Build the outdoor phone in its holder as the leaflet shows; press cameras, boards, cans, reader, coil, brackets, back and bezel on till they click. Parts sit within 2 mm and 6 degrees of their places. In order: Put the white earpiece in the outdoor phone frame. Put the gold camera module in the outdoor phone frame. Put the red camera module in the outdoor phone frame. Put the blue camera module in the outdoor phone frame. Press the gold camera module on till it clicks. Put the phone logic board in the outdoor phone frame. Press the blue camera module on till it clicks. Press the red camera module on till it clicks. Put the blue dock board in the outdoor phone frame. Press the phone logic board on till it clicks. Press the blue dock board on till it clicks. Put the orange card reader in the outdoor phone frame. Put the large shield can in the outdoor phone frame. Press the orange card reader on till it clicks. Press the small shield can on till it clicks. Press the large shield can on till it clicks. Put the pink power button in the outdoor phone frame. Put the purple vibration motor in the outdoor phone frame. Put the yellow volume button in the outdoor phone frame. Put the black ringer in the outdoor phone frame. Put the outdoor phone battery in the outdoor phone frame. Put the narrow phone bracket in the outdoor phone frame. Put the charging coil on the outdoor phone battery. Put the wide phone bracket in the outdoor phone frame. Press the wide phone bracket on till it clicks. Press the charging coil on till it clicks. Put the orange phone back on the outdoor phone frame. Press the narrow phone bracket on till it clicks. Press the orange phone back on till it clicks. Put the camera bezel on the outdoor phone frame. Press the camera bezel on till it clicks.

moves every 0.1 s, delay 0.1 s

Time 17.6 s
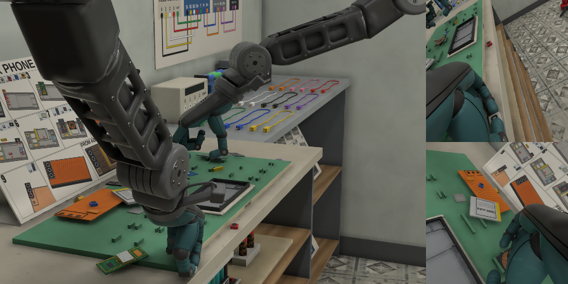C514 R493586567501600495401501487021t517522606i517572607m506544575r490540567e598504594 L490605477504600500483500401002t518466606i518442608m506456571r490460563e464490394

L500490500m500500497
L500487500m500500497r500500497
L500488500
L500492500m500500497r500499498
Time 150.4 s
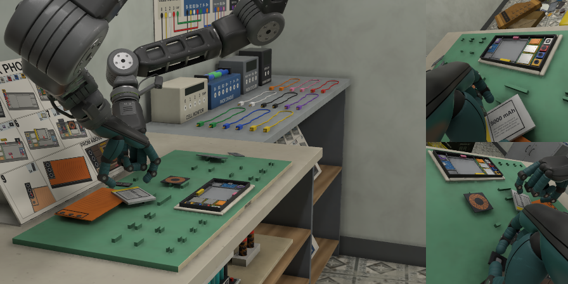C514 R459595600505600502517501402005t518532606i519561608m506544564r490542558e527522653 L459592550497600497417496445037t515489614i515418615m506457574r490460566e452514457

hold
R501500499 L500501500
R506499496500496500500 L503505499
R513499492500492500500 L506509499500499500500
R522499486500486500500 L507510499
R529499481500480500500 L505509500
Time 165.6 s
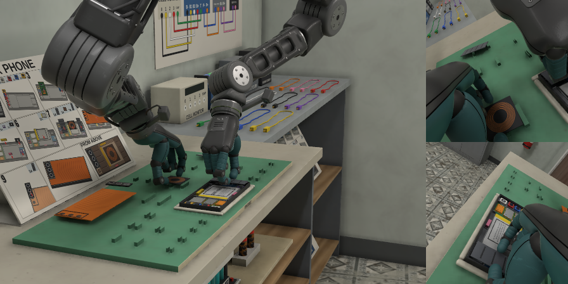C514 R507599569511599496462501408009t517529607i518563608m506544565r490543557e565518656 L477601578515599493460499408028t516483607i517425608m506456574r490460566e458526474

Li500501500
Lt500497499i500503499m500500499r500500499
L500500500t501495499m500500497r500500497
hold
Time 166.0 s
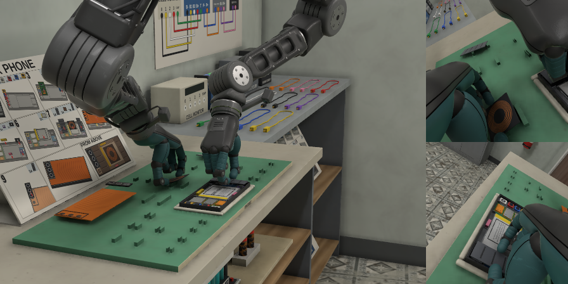C514 R507599569511599496462501408009t517529607i518563608m506544565r490543557e565518656 L478601578515599493460499408026t516483607i516427607m506456574r490460565e458526474

L501497501m500500497r500500497
L501494501t500496499m500500497r500500497
L500489501m500500497
R500500500 L499486501t500496499i501504499m500500497r500500497
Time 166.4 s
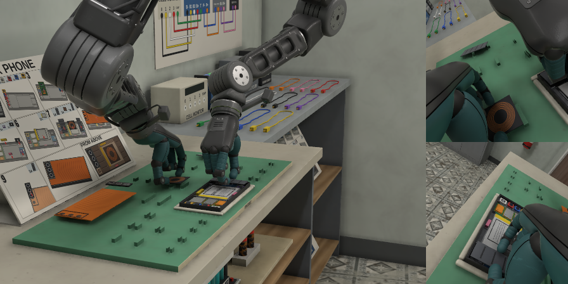C514 R507599569511599496462501408009t517529607i518563608m506544565r490543557e565518656 L478599578515599493460500408025t516481607i517427607m506456570r490460561e458525474

L499488500m500500497r500499497
L500491500m500500497
hold
Lm500499498r500499499
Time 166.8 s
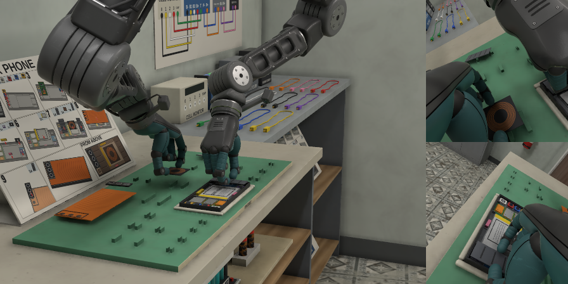C514 R507599569511599496462501408009t517529607i518563608m506544565r490543557e565518656 L478595578515599493460500408025t516481607i517427607m506456566r490459558e457525473

L499500500
hold
hold
hold
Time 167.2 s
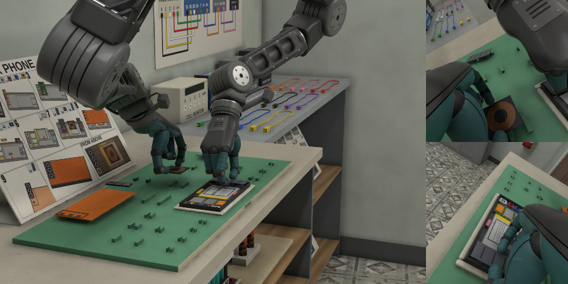C514 R507599569511599496462501408009t517529607i518563608m506544565r490543557e565518656 L477595578515599493460499408025t516481607i517427608m506455564r490458557e457525473

Rt500501499i501498500
Rt500501500i500499500
Rt500498500i500502500 Lt501497499i500503500r500499500
Rt499497500i499503499 Lt501497500i500503501m500501510r500502509
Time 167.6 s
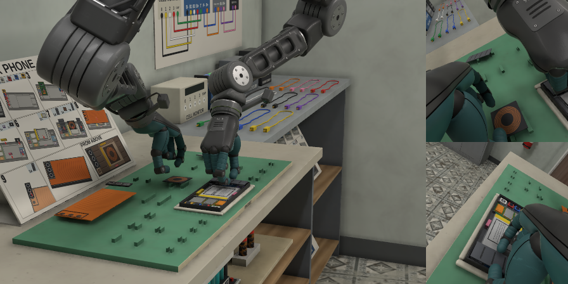C514 R507599569511599496462501408010t517529607i518563608m506544565r490543557e565518656 L477595578515599493460499408020t516478606i518431606m506455564r490458557e457525473

Rt500497500 Lt501497500i500504501
Rt500499500i500502500m500499504r500499504 Lt500497501i500504501
Ri500501500m500500506r500499505 Lt500496500i500504500
Rm500500506r500499505 Li500505500
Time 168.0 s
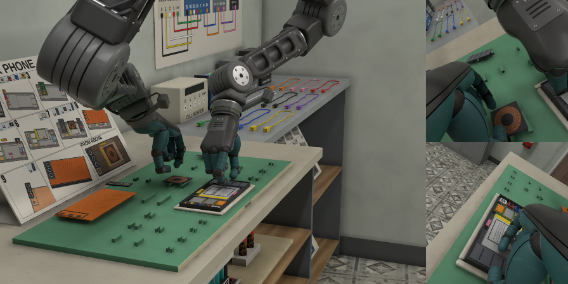C514 R507599569511599496462501408014t517526607i517566608m506543567r490542559e565518656 L477595578515599493460499408013t517474606i518435608m506456574r490460566e457525473

Rm500500505r500499505 Lt500496500i500505500
Rm500500504r500499504 Lt500497500i500505500
Rr500499503 Lt500497500i500505500
Lt501497500i501505500
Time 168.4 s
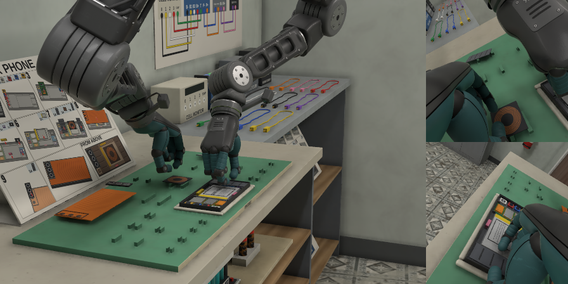C514 R507599569511599496462501408014t517526607i517567608m506543573r490541565e565518656 L477595578515599493460499408006t517469606i518441608m506456574r490460566e457525473

Lt500496500i500505500
Lt500496500i501505500
Lt500496500i501504500
Rt500499499i500501500 Lt500499500i500501500
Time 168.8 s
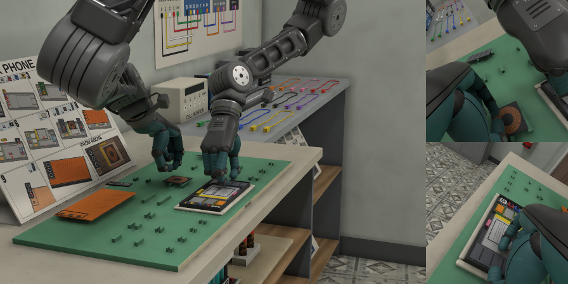C514 R507599569511599496462501408014t517526607i517567608m506544574r490540566e565518656 L477595578515599493460499408000t517465606i519447608m506456574r490460566e457525473

R500497503500501500500t499493500i499507500 L500500500500496500500t499512500i497482499
R499493509499502500500 L501499499500491501500t498519501i497475499
R497492521498504501500 L502499499501483502500t498517500i497479499
R495495534497507501500t500499500 L502500498501474502500t499510500i499489500
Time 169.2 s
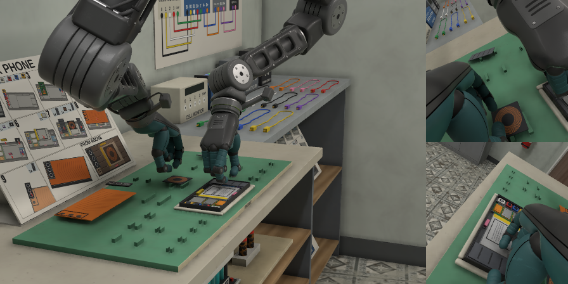C514 R507597572511599495460500408023t516520607i517573608m506544574r490540566e566515660 L478594578514599494468499405021t516478607i517428608m506456574r490460566e460525470

R495498544496509501500 L503500498501467502500
R494499551496510502500 L504499498500463503500i500499500
R494499554495510502500 L504499498500461504500
R493499554495511502500 L504499498499460504500
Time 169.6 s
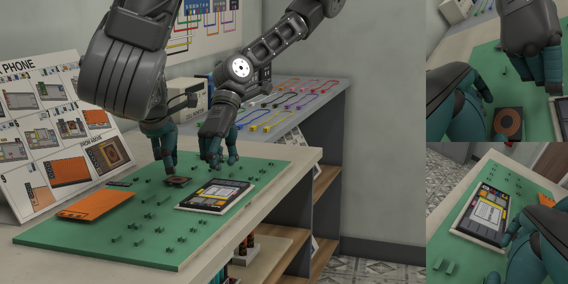C514 R504595590508599489449494414024t516520607i516574608m506544574r490540566e568502671 L478594577512599502516500401030t516484607i516422608m506456574r490460566e481531462

R493499554496511503500 L504499498499460504500
R493499554496512503500e512476509 L504499498498460504500
R493499552496511503500e520484501 L504500497498462503500
R495499546496510503500e519490497 L504500497498465503500e559496523
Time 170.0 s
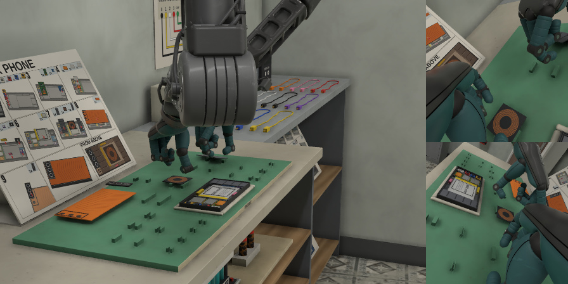C514 R501595612501598481436486424024t516520607i516574608m506544574r490540566e572491676 L480594576506600505566500425030t516484607i516422607m506456574r490460566e512533466

R495499536497507502500 L503500498498472502500e533497519
R496499526498505502500 L502499500498480502500
R496499515499503501500 L500500500498488501500e508500510
R499500507 L501500499499494501500
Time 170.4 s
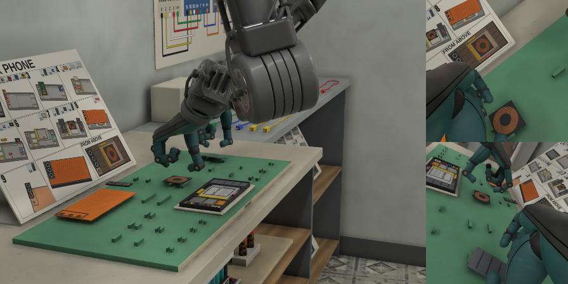C514 R499594626496597477430481431024t516520607i516574608m506544574r490540566e575489675 L481594575502600505588501453030t516484607i516422607m506456574r490460566e522531472

R499500502500501500500
L500500500500499500500
hold
hold
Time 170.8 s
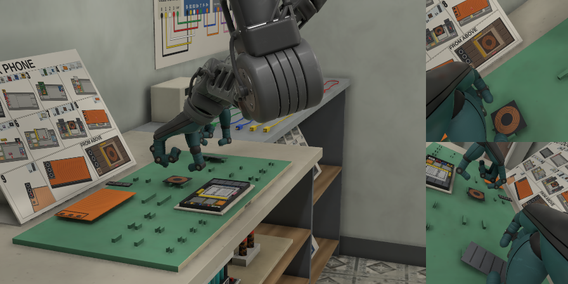C514 R499594627496597477429481432024t516520607i516574608m506544574r490540566e576489675 L481594575501600504590501456030t516484607i516422607m506456574r490460566e523532473

R500501499 L499501500
R500504496 L498505503
R499507493 L497508506
R499508492 L497509506
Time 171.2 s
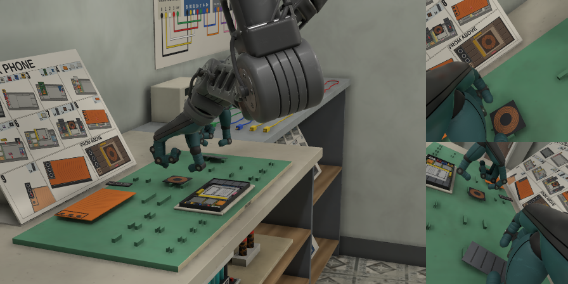C514 R499595626496597477429481432024t516520607i516574608m506544574r490540566e575490674 L481595576501600504590501456030t516484607i516422607m506456574r490460566e522532474

R499508494 L498509504
R500509497 L499509502
R499508499 L500509501
R500507499 L500507500
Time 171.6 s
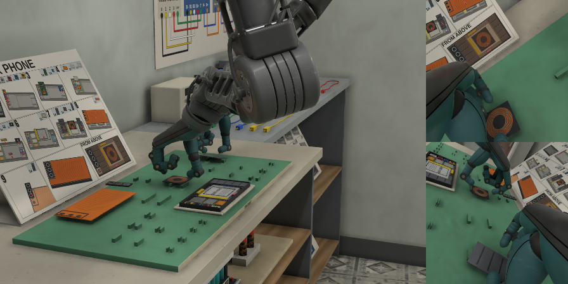C514 R498598624496597477429481432024t516520607i516574608m506544574r490540566e575493673 L480598577501600504590501456030t516484607i516422607m506456574r490460566e521533476

R500505500t501505500i501495500 L500506500t501496499i501505500
R500503500 L500504500t501495499
R500502500i501495500 L500504500i500505500
Rt500503500i500495500 Li500502500
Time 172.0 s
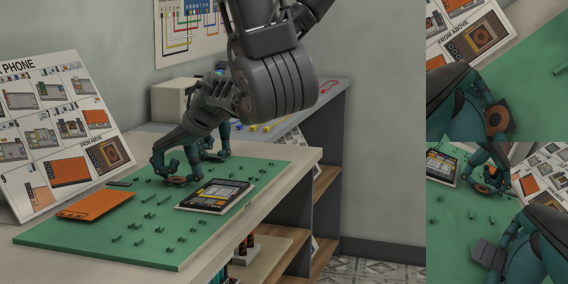C514 R498600624496597478429482432019t517523607i517569608m506544574r490540566e575495672 L480600578502600504590500456026t516482606i517426608m506456574r490460566e521533476

Ri500495500 Lt501498500m500500499r500500499
Rt500499500i500499500 Lt501497500i501504499m500500497r500500497
R500500499t500501499i501498499m500500499r500500499 L500501499t500497500
Rt500503499i501497499m500500497r500500497 L500499499m500500497r500500497
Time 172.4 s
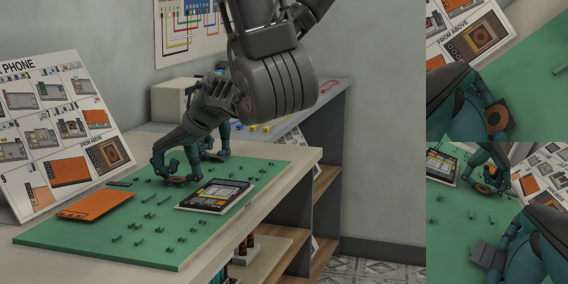C514 R498600624496597478429482432018t517523606i517567608m506544574r490540566e575495672 L480600578502600504590500456025t516481606i517426608m506456572r490460564e521533476

Rt500505499i501496499 L500496499m500500497r500500497
R500498500t500504499m500500497r500500497 L500490499
R500495500i500495498m500500497r500500497 L500486499m500500497r500500497
R500491501m500500497 L500488500
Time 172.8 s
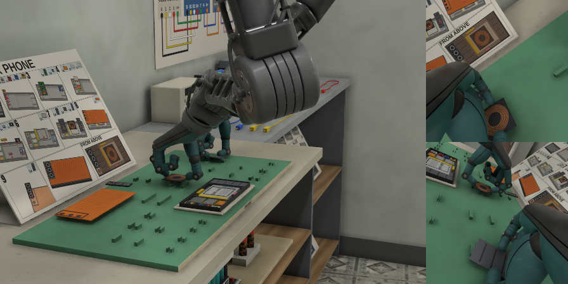C514 R498600624496597477429481432017t517524607i518568608m506544571r490540563e575494672 L480598577501600504590501456025t516481607i517426608m506456569r490460561e522532476

R500487502m500500497r500500497 L500492501m500500497r500499498
R500488502
R500492501m500500497r500501498 L500498500
R501496500 Lm500499498r500499499
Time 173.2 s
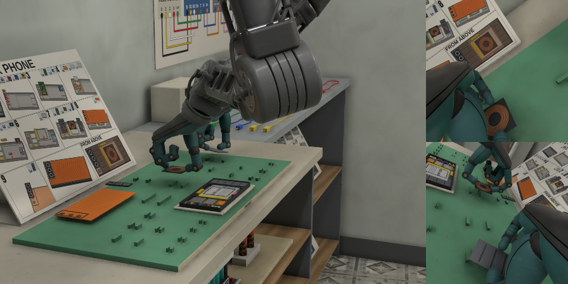C514 R499595625496597478429481432017t518524607i517568608m506544567r490541559e576490674 L480595577501600504590501456025t516481607i517426608m506456566r490459559e522532475

hold
R500500500m500501499r500501499
hold
L501500500500501500500
L502501498500504500500
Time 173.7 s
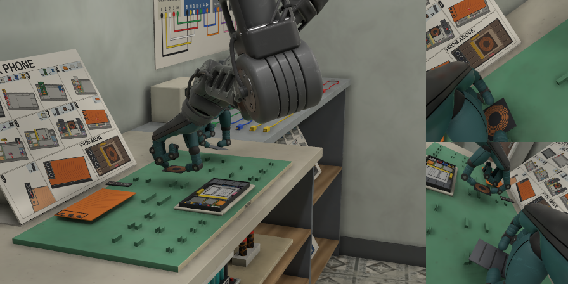C514 R499594624496597477429481432017t518524607i517568608m506545565r490542558e576490675 L480595577501600504590501456026t516481607i517426608m506455564r490458558e522532475

L504501496500509500500
L507501492500515500500
L510501490500520500500
L513501487501526500500e467498468
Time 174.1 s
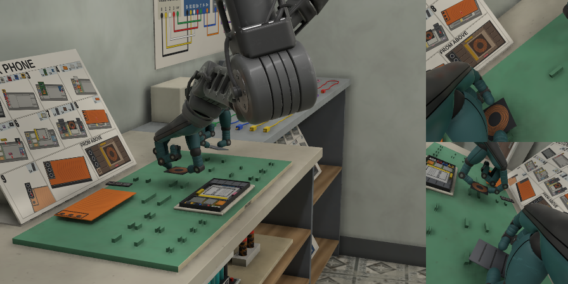C514 R499594625496597477429481432017t518524607i517568608m506545565r490542558e576490675 L482595575502600504582501443026t516481607i517426608m506455564r490458558e517532468

L515501485501532499500
L516502482501537499500
L519502481501540499500
L521503481501541499500
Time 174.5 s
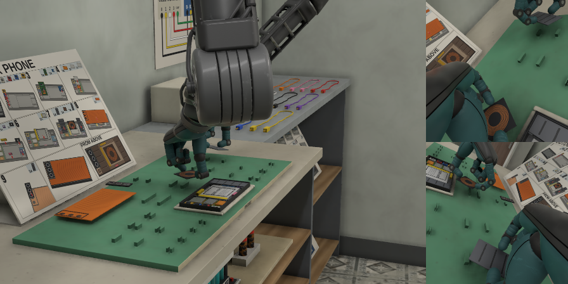C514 R499594624496597477429481432017t518524607i517568608m506545565r490542558e576490675 L489596569504600503547501412026t516481607i517426608m506455564r490458558e497529454

L520502481500541498500
L518502482500538498500
L516502484500535498500
L515502486500529498500
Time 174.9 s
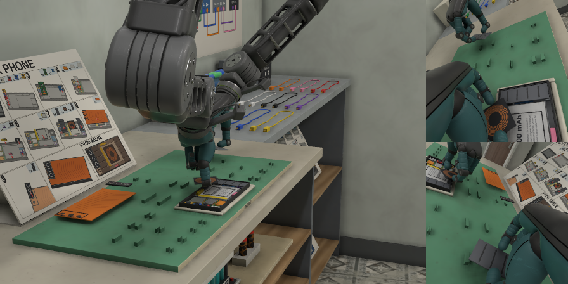C514 R499595624496597477429481432017t518524607i517568608m506545565r490542558e576490675 L497597561506600501493501400026t516481607i517426608m506455564r490458558e474523451

L512502489500523499500
L508503492500517499500
L505503495500511499500
L502503498500506499500
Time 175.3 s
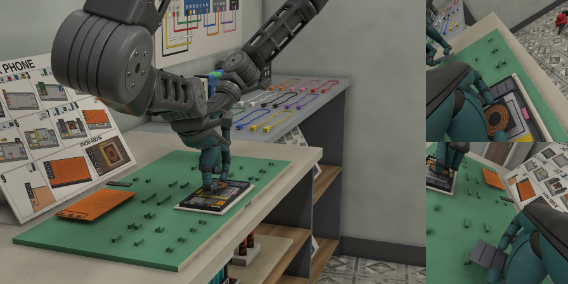C514 R499595624496597477429481432017t518524607i517568608m506545565r490542558e576490675 L501598557506600499463501407026t516481607i517426608m506455564r490458558e464521454

L502503499
hold
hold
hold
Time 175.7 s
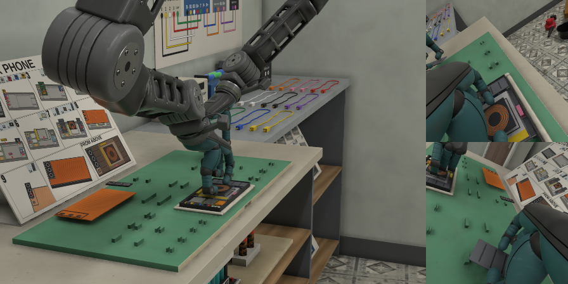C514 R499595624496597477429481432017t518524607i517568608m506545565r490542558e576490675 L502598557507600498460501408026t516481607i517426608m506455564r490458558e464521454

L500501501500500501500
Rt498503499 L501503501t499498499i500503499
L501503500500500501500t500499500i500501500
Lt500501500i500499500
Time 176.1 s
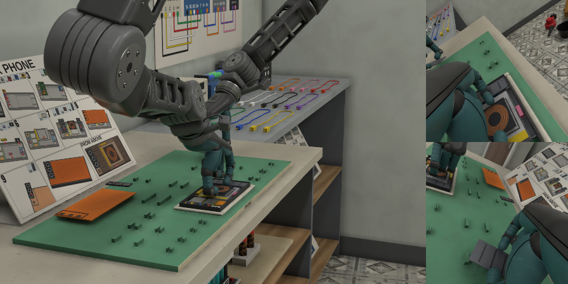C514 R499595624496597477429481432017t517524607i517568608m506545565r490542558e576490675 L502599557506600498460501408026t516481607i517426608m506455564r490458558e464521455

Lt499503501i500497500
hold
L500497500t500501500m500501504r500501503
L499493500m500501507r500501505
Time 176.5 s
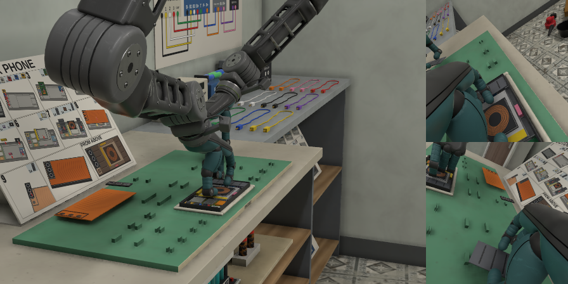C514 R499595624496597477429481432017t516524607i517568608m506545565r490542558e576490675 L502599557506600498460501408029t515484608i517423608m506455565r490459558e464521455

L496485498m500501507r500501506
L493479497m500500505r500501505
L494483497m500500503e491491495
L497493498m500500502
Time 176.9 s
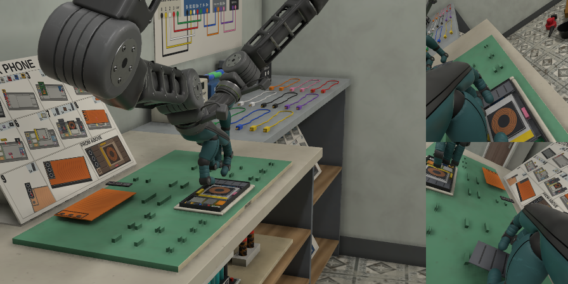C514 R499595624496597477429481432017t516524607i517568608m506545565r490542558e576490675 L500592556506600498460501408029t516483607i517423608m506456573r490460565e462518452

L499498500
Lm500500501
hold
hold
Rt501503498 Lt500501501i499499502m500500501
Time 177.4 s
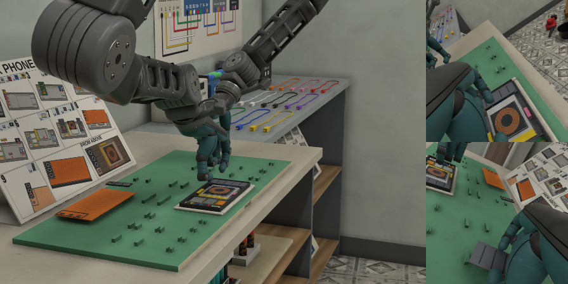C514 R499595624496597477429481432017t516524607i517568608m506545565r490542558e576490675 L499592556506600498460501408029t516483607i517423608m506456574r490460565e461518452

Lt501505508i500493510m499499512
Lt502514515i502482516m498486535
Lt499522514i506476513m499463546
Lt498521508i505483506m501443536
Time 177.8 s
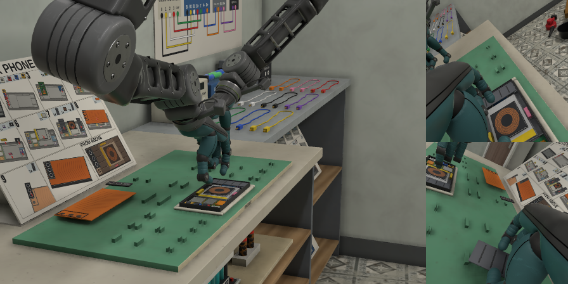C514 R499595624496597477429481432017t517524607i517568608m506545565r490542558e576490675 L499592556506600498460501408048t518493619i517408622m505451600r490460565e461518452

Lt499514502i505494501m502452516
Lt499506500i503497500m502473502
Lt500503499m500490499
hold
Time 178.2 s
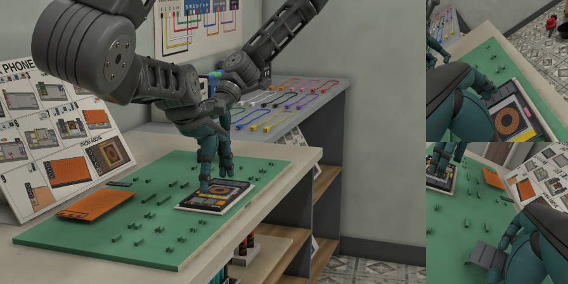C514 R499595624496597477429481432017t517524607i517568608m506545565r490542558e576490675 L500592556506600498460501408096t515511623i523395625m506396626r490460565e461518452

R500500497 L497499499m500498500
R500500492500499500500 L491495497500500501500
R499500484500498500500 L479493493
R498500476501497499500 L466495488501500502500
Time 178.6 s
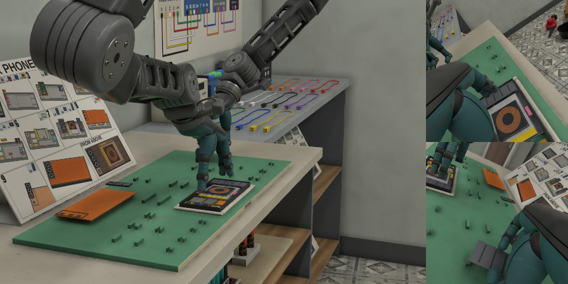C514 R499595622496597477430481432017t517524607i517568608m506545565r490542558e575491674 L497590555505600499460501408096t516512623i523395625m506394625r490460565e459515451

R498500467501495499500 L455496485501500503500
R498499460502494499500 L450496483501500503500
R499499453502493498500 L450496483500500502500
R498499448502492498500 L453497484500500502500
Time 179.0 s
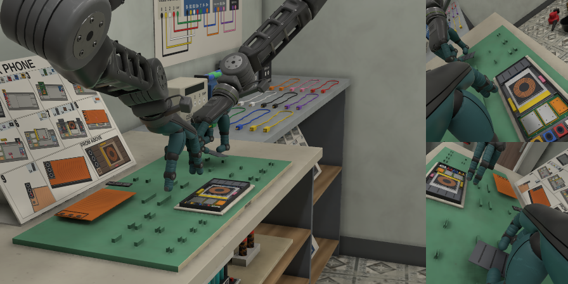C514 R499595608500598480434484426017t517524607i517568608m506545565r490542558e570496674 L479588549501600500460500409096t516512623i523395625m506394625r490460565e452505445

R498500445502491498500 L462498487500500502500
R498500445503491498500 L475499491500500502500
R499500445503492498500 L486499495
R498500445503492498500
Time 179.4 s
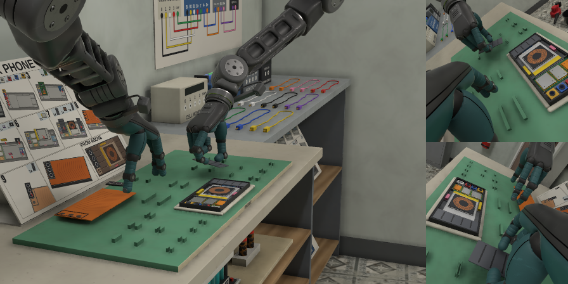C514 R498595586505599484444489418017t517524607i517568608m506545565r490542558e567510664 L465587544499600500460499409096t516513623i523395625m506394625r490460565e449499442

R498500444503492498500
R498500444503492498500
R499499447503492499500
R499499452503492499500
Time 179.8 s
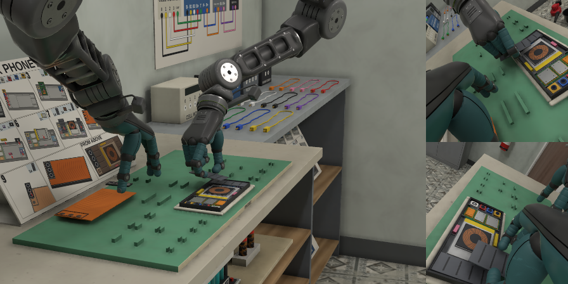C514 R497595563509599489453494412017t517524607i517568608m506545565r490542558e562524649 L464587544499600500460499409096t516513623i523395625m506394625r490460565e449499442

R499500459503493499500
R498501466502495499500
R499504475501496500500
R500507485
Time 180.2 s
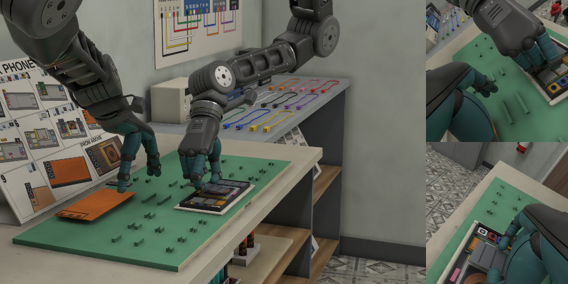C514 R497596547511599493461498408017t517524607i517568608m506545565r490542558e557531638 L464587544499600500460499409096t516513623i523395625m506394625r490460565e449499442

R500507492500499500500
R500505497
hold
R500501501
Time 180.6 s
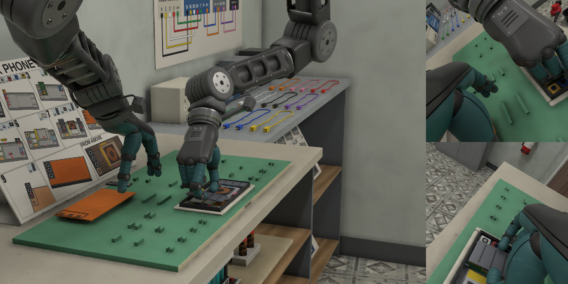C514 R497598544511599494462498407017t517524607i517568608m506545565r490542558e556532636 L464587544499600500460499409096t516513623i523395625m506394625r490460565e449499442

hold
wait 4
R501500501
hold
hold
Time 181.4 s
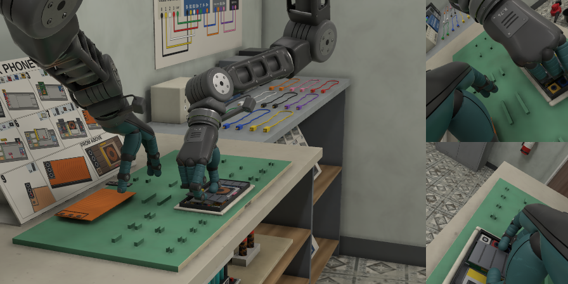C514 R497598544511599493462498407017t517524607i517568608m506545565r490542558e556532636 L464587544499600500460499409096t516513623i523395625m506394625r490460565e449499442

hold
hold
Rt498503498
R500501500500500499500
R499503499500500498500
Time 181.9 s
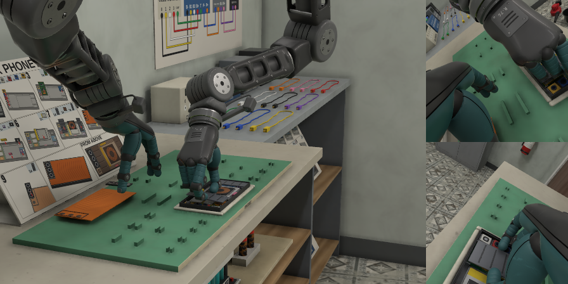C514 R497598544512599493462498407017t516524607i517568608m506545565r490542558e556532636 L464587544499600500460499409096t516513623i523395625m506394625r490460565e449499442

R499503499499500497500
R500502499
R500501500
hold
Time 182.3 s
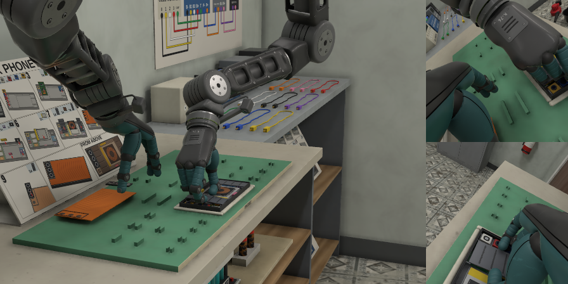C514 R497599544514599493462499407017t516524607i517568608m506545565r490542558e555532636 L464587544499600500460499409096t516513623i523395625m506394625r490460565e449499442

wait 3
R501500500
R501499500500501500500
R501500500
hold
